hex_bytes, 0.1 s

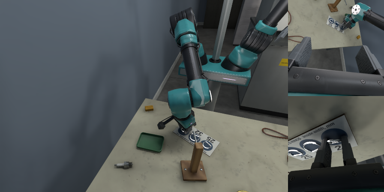R 146 541 451, 24 96 11, -45 1 89, 24. L 524 225 533, -71 52 -48, -70 -41 58, 94. Camera 563, -5 61 79, 100 8 0

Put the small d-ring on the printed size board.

800800800800800800A09800800800800800800000
